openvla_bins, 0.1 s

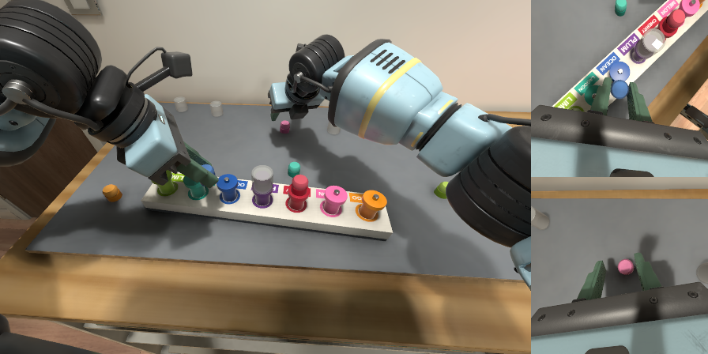R 49 -164 579, -18 13 97, 97 -16 20, 45. L -95 -8 350, 45 43 78, 44 65 -62, 25. Base. Head 10 46. Camera 368, 0 -69 -72

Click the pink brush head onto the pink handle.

130 129 130 128 128 128 105 132 127 130 128 128 128 0 128 128 128 128 128
